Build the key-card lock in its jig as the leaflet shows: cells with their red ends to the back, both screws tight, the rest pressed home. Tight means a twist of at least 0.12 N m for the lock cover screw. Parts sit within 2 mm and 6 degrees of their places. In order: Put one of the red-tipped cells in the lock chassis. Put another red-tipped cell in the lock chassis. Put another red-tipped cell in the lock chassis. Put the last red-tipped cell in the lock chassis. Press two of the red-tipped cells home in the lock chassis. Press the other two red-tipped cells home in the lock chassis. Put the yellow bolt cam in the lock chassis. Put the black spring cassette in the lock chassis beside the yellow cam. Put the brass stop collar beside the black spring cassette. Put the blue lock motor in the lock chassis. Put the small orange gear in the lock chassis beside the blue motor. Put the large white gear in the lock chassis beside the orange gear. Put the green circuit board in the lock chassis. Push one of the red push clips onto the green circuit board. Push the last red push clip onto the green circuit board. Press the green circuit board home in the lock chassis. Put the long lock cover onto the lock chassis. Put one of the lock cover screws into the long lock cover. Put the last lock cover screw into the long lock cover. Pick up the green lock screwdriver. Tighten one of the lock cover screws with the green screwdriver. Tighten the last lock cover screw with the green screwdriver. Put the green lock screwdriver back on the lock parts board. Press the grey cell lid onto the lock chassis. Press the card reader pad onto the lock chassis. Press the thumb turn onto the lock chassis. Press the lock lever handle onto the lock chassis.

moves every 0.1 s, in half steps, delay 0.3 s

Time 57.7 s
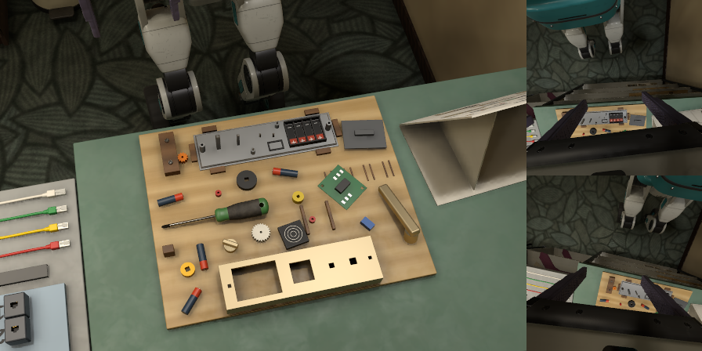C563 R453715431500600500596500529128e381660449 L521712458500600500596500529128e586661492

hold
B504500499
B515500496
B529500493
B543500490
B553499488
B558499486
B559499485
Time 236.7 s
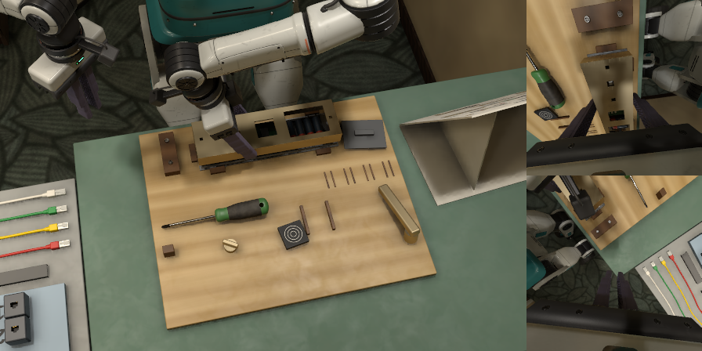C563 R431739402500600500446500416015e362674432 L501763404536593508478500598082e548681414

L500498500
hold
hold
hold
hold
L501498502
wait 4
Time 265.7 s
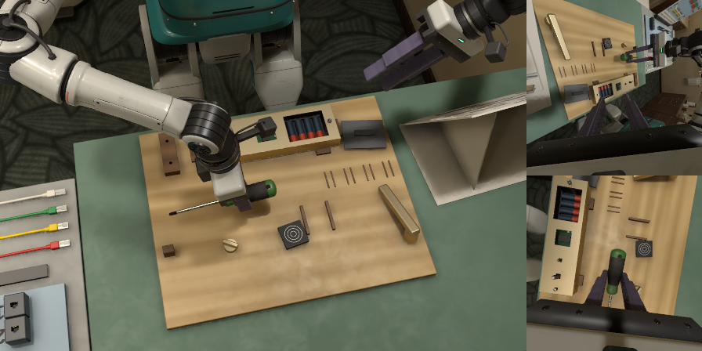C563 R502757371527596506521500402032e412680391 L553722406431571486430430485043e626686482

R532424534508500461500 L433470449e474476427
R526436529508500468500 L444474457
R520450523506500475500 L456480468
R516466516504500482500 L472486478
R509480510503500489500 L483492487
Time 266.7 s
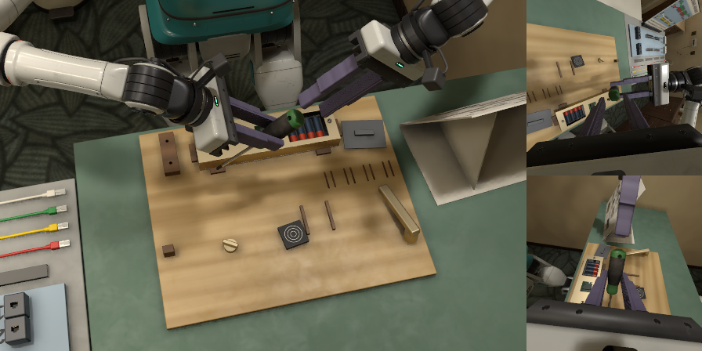C563 R514728384569571515521500402032e396684396 L528711386431571485431430485043e617678456

L496506499
L489512497
L477522495
L471530495
L468534494
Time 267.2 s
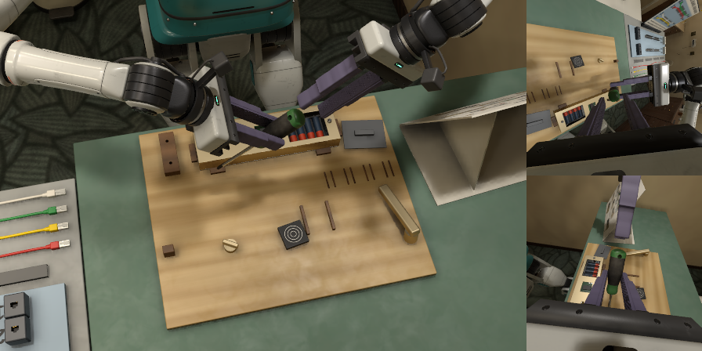C563 R514728384569571515521500402032e396684396 L526713386431571485431429485043e617678455

L468534494
L472530492501500502500
L477524493
L484518497
L491510499
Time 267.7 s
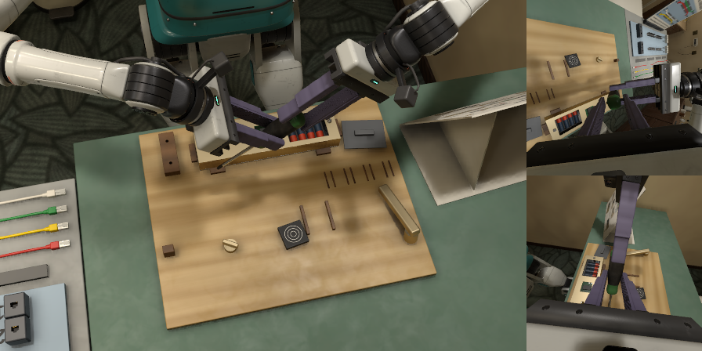C563 R514728384569571515521500402032e396684396 L518721384430570486431429485043e614681450

L496504499
hold
hold
L500500500500500500476
hold
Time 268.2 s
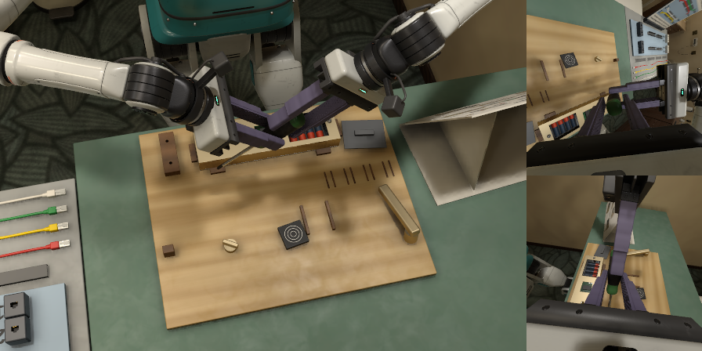C563 R514728384569571515521500402032e396684396 L516723384430570486431429485043e613682449

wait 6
R500500500500500500514
hold
hold
hold
hold
hold
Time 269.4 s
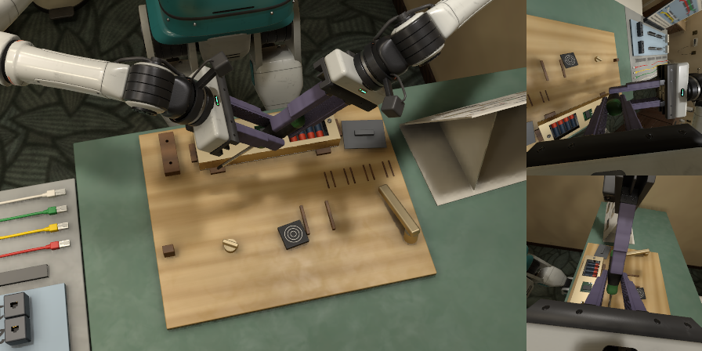C563 R514728384569571515521500402040e396684396 L516723384430570486431429485029e613682449

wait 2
R493492498
R482484497
R468472494e477486514
R456468489
R444478485
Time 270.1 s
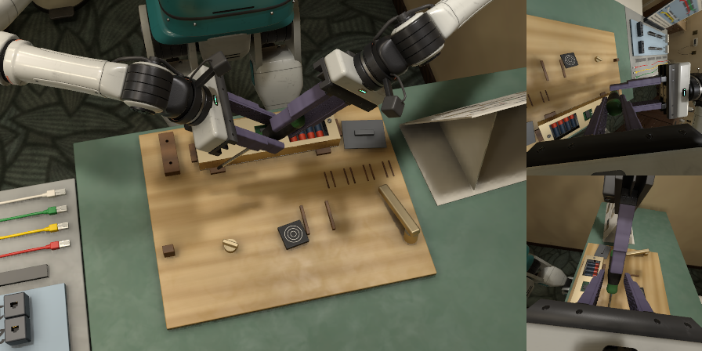C563 R513727383569571515521500402046e395684397 L516723384431570486431429485029e613681448

R434494480 L498498501499498498500
R423514471 L489496504500494494500
R415528467 L475494508504488486500
R415536467 L457488516508480474500
R422538469 L442482523512474465500e432400455
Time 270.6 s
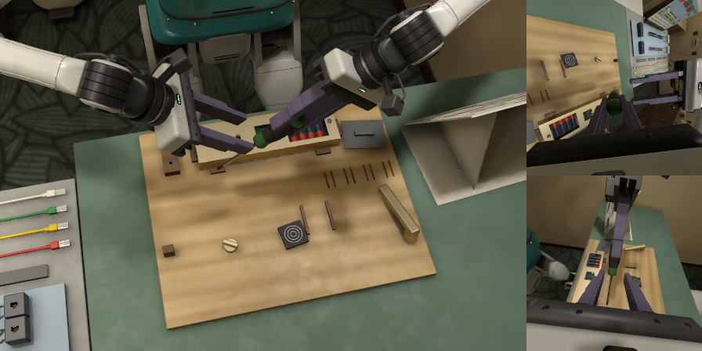C563 R497723378569571515521500402046e384684403 L515723384432572484430430484029e613680448

R436532473 L437480525513470462500e408390452
R449524479e482504516 L437480525515468463500e390398454
R468516485 L437480527518468465500e375410459
R480510492 L438478529520468466500
L439480531522468470500
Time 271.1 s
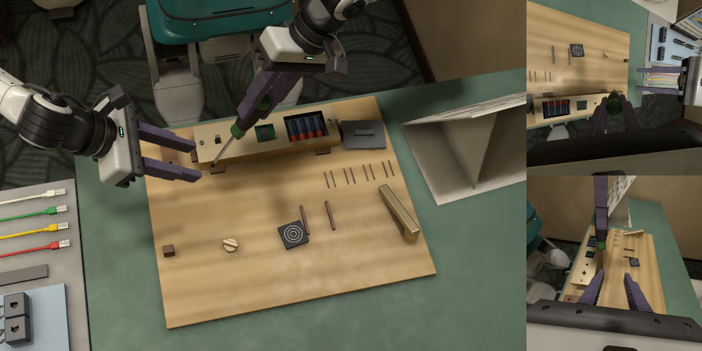C563 R476732369569570515521500402046e376689411 L498718390466592481420461455029e593656436

R497502499 L440480530520472472500
L449482525518476477500
L458484520515482482500
L473490515511488490500
L484494509507492496500
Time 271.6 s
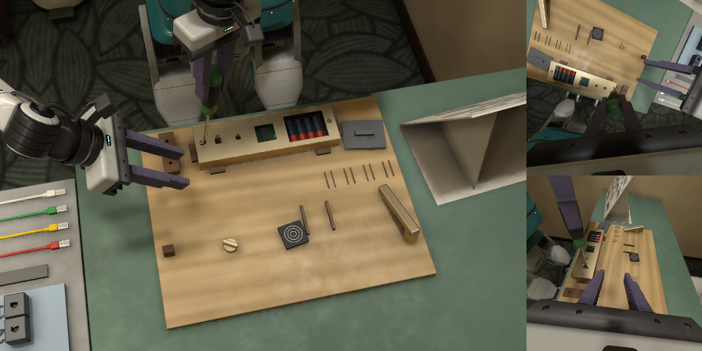C563 R475733369569571515521500402046e375689411 L484713397494600494427491432029e558642430

hold
hold
L498500501500500500500
hold
hold
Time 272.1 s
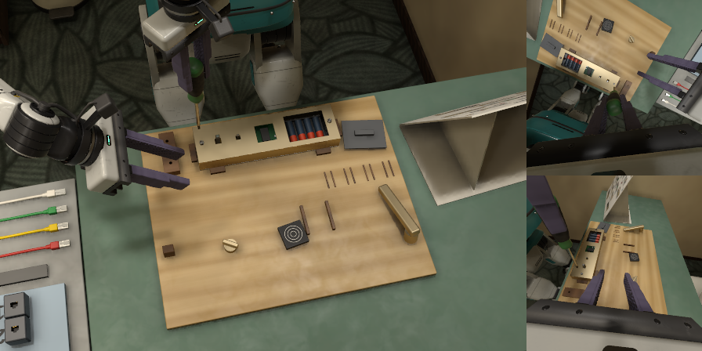C563 R475733369569571515521500402046e375689411 L480712399499600500432499427029e549642429

hold
L502506499
L502516499499500498500
L500530500
L501540502499500498500
L500540500
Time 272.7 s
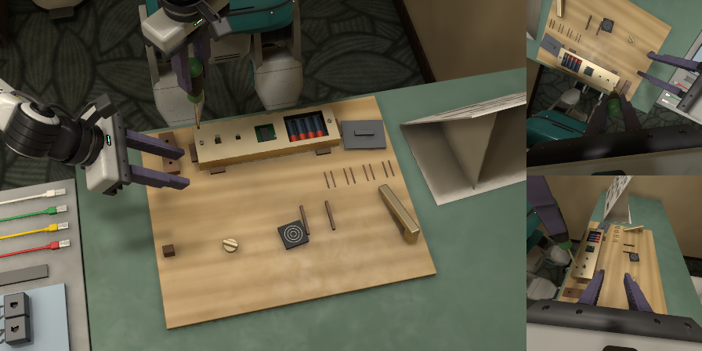C563 R475733369569571515521500402046e375689411 L480713399500600499432499427029e549642429

L500534500497500499500
L500526500
L501518502
L500512500
L500508500
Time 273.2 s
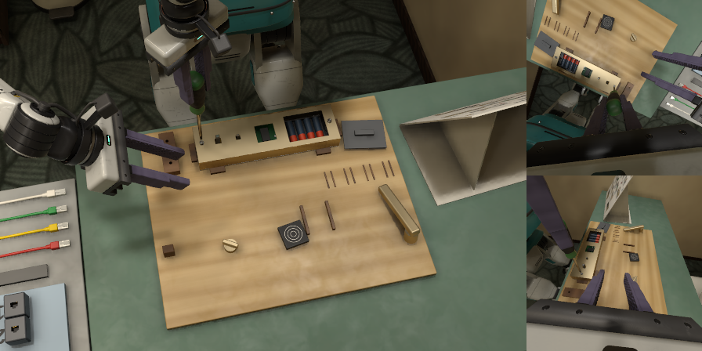C563 R475733369569571515521500402046e375689411 L480723399501600498432499427029e548645427

hold
hold
L502508499502524499500
L500508500502552499500
L500508500500578500500
